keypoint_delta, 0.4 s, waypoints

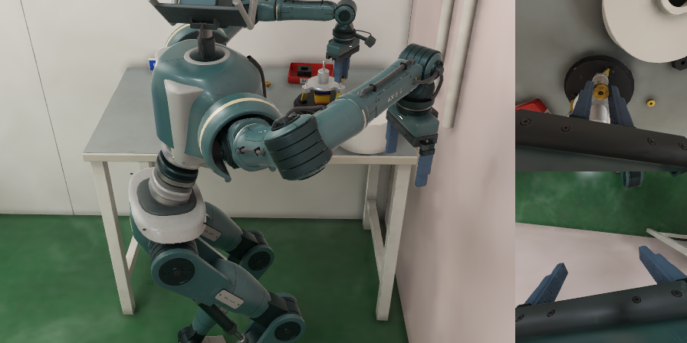R 275 662 970, 0 100 0, -29 0 96, 110. L 244 836 1709, 0 100 0, -66 0 -75, 24. Base. Camera 977, -1 57 82, 100 2 0

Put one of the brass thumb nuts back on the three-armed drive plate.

R500500500 L501506500506500506493500493 B500500500
